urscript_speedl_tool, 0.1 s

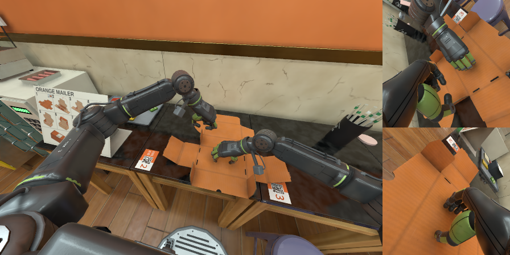R 151 532 323, 2 99 15, -98 -1 22, 52, tips 15 14 125, 21 81 126, 4 80 125, -12 81 122, -27 83 109. L 49 390 399, -10 97 20, -97 -14 20, 10, tips 17 -29 107, 18 -65 108, 6 -44 74, -10 -40 66, -21 -39 59. Base. Camera 550, 0 70 72, 100 0 0

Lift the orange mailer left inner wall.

speedl(in_tool([0.000, 0.000, 0.000, 0.00, 0.00, 0.00]), a=5) # right
rq_move(114) # right
set_thumb([0.000, 0.000, 0.000]) # right
set_index([0.000, 0.000, 0.000]) # right
set_middle([0.000, 0.000, 0.000]) # right
set_ring([0.000, 0.000, 0.000]) # right
set_little([0.000, 0.000, 0.000]) # right
speedl(in_tool([-0.163, 0.008, 0.228, 0.44, -0.54, -0.11]), a=5) # left
rq_move(228) # left
set_thumb([0.000, 0.000, 0.000]) # left
set_index([0.000, 0.000, 0.000]) # left
set_middle([0.000, 0.000, 0.000]) # left
set_ring([0.000, 0.000, 0.000]) # left
set_little([0.000, 0.000, 0.000]) # left
set_base([0.000, 0.000, 0.00])
